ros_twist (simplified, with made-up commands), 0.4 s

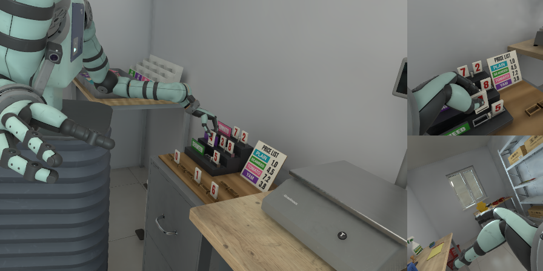R 172 -595 1139, 87 -43 -23, -40 -90 16, 81, tips 13 -10 103, 18 89 104, 3 90 105. L 526 245 858, 18 -54 -82, -94 -33 0, 2, tips 13 -33 103, 18 -48 104, 4 -47 105. Base. Camera 216 -908 1276, 22 92 -34, 97 -19 11

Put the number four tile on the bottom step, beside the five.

right_twist: {linear: {x: 0.000, y: 0.000, z: 0.000}, angular: {x: 0.00, y: 0.00, z: 0.00}}
right_gripper: {position: 0.081}
right_thumb: {thumb_x: 0.000, thumb_y: 0.000, thumb_z: 0.000}
right_index: {index_x: 0.000, index_y: 0.000, index_z: 0.000}
right_middle: {middle_x: 0.000, middle_y: 0.000, middle_z: 0.000}
left_twist: {linear: {x: -0.004, y: 0.021, z: -0.087}, angular: {x: 0.00, y: 0.00, z: 0.00}}
left_gripper: {position: 0.000}
left_thumb: {thumb_x: 0.000, thumb_y: 0.000, thumb_z: 0.000}
left_index: {index_x: 0.000, index_y: 0.000, index_z: 0.000}
left_middle: {middle_x: 0.000, middle_y: 0.000, middle_z: 0.000}
cmd_vel: {linear: {x: 0.000, y: 0.000}, angular: {z: 0.000}}
